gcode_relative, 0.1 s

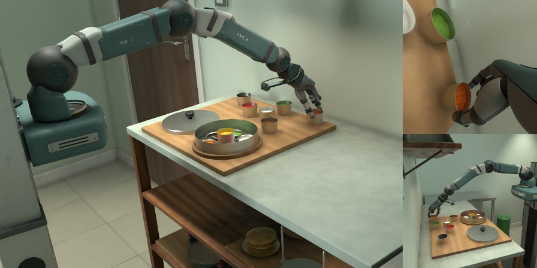R 842 30 64, 22 -36 -91, 85 53 0, 35, tips 15 13 124, 15 81 126, 6 44 74. Camera -67 -1126 606, 37 85 -38, 90 -43 -10

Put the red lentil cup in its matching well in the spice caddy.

G91 G1 X0.2 Y0.0 Z-0.9 A0.0 B0.0 C0.0 S16.2
M100 (thumb) 0.1 -1.6 0.0
